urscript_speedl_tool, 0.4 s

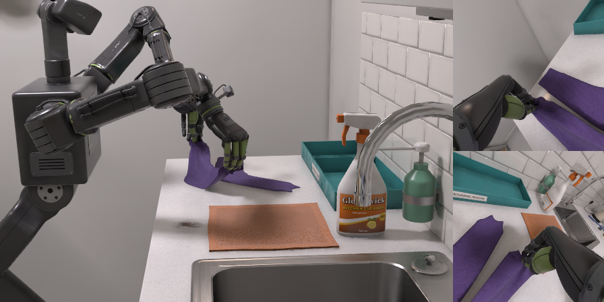R 16 443 1558, 3 100 4, 76 0 -65, 0, tips 15 36 124, 21 49 125, 4 47 125, -13 47 121, -28 49 109. L -100 442 1849, 5 100 -2, -41 0 -91, 0, tips 14 -38 125, 21 -52 126, 4 -52 126, -12 -47 122, -28 -49 109. Base. Camera 1438, 0 25 97, 100 2 0

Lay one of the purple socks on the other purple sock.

speedl(in_tool([0.183, 0.087, 0.024, 0.01, 0.00, -0.17]), a=5) # right
rq_move(255) # right
set_thumb([0.000, 0.000, 0.000]) # right
set_index([0.000, 0.000, 0.000]) # right
set_middle([0.000, 0.000, 0.000]) # right
set_ring([0.000, 0.000, 0.000]) # right
set_little([0.000, 0.000, 0.000]) # right
speedl(in_tool([0.103, -0.122, 0.026, 0.01, 0.00, -0.15]), a=5) # left
rq_move(255) # left
set_thumb([0.000, 0.000, 0.000]) # left
set_index([0.000, 0.000, 0.000]) # left
set_middle([0.000, 0.000, 0.000]) # left
set_ring([0.000, 0.000, 0.000]) # left
set_little([0.000, 0.000, 0.000]) # left
set_base([0.000, 0.000, 0.000])
